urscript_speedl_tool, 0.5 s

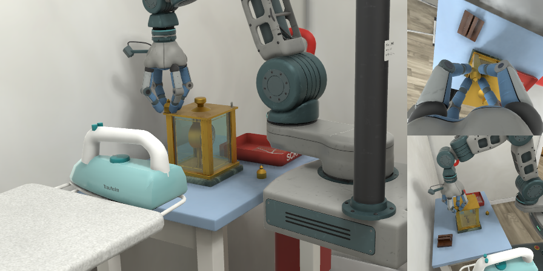R -104 368 1650, 1 100 0, 87 0 49, 27, tips 0 -24 157, 23 0 157, 0 23 158, -23 0 157. Base. Camera 560, -1 26 96, 100 4 0

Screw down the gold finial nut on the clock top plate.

speedl(in_tool([0.000, 0.000, 0.001, -0.01, -0.01, -2.23]), a=5)
rq_move(208)
set_thumb([0.000, 0.000, 0.000])
set_index([0.005, 0.000, 0.001])
set_middle([0.000, 0.005, 0.000])
set_ring([-0.002, 0.000, 0.000])
set_base([0.000, 0.000, 0.000])
